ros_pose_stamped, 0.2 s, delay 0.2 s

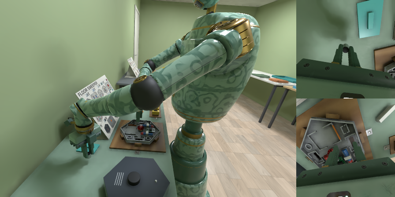R 332 -17 79, 2 0 -100, -21 -98 0, 41. L 524 266 56, 0 1 -100, -51 -86 -1, 17. Base. Camera 279 707 512, 1 -92 -38, -100 -3 6
right_pose: {position: {x: 0.3315, y: -0.0174, z: 0.0793}, orientation: {x: -0.994, y: 0.105, z: -0.009, w: 0.000}}
right_gripper: {position: 0.0407}
left_pose: {position: {x: 0.5240, y: 0.2656, z: 0.0562}, orientation: {x: -0.964, y: 0.265, z: 0.000, w: 0.006}}
left_gripper: {position: 0.0166}
base: {forward: 0.0000, left: 0.0000, turn_left: 0.000}

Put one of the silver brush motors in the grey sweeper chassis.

right_pose: {position: {x: 0.3597, y: -0.1289, z: 0.0726}, orientation: {x: -0.999, y: 0.040, z: -0.004, w: 0.000}}
left_pose: {position: {x: 0.4355, y: 0.2137, z: 0.0861}, orientation: {x: -0.964, y: 0.265, z: 0.001, w: 0.002}}
left_gripper: {position: 0.0000}
